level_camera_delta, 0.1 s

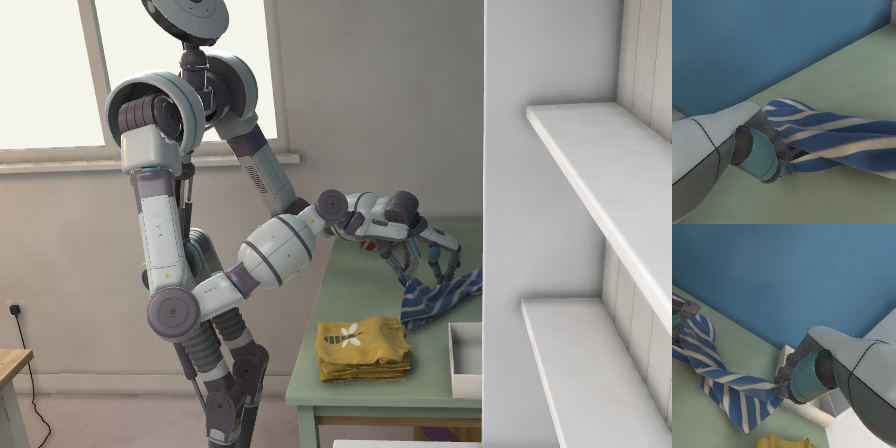R 125 725 1576, 31 95 -5, 94 -31 -14, 0, tips 21 47 154, 31 62 155, 6 62 154. L 264 884 1854, 2 100 0, -99 1 -14, 0, tips 20 -45 154, 30 -62 155, 6 -61 154. Base. Camera 1685, -2 35 94, 100 7 0

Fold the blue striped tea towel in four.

R501499501500501500500t505536484i497478490m501490495 L500499502501501499500t505466486i499522490m500509495 B500500500
